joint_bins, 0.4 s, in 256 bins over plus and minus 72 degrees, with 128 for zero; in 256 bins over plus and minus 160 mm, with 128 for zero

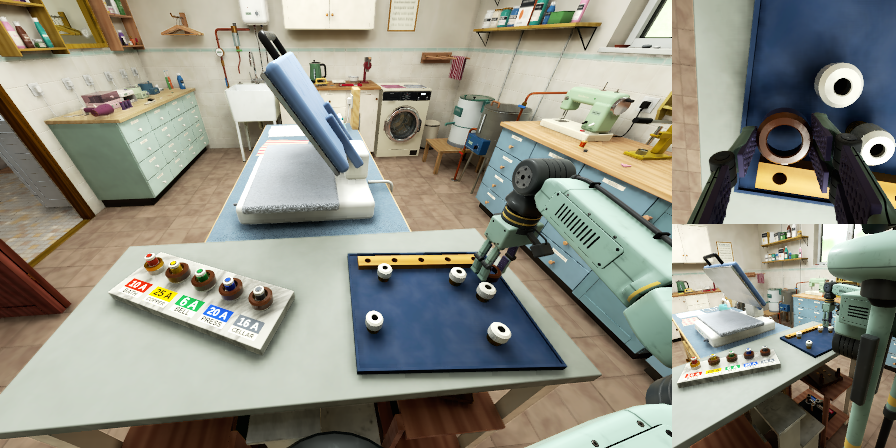R joints 84 101 -85 82 100 -97 -12, 654 -387 53, 0 0 -100, -19 98 0, 49. Torso joints 578. Base. Camera 243 -1 502, 80 -1 -60, -1 -100 0

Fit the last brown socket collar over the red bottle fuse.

126 137 137 137 138 121 142 96 129 128 128 128
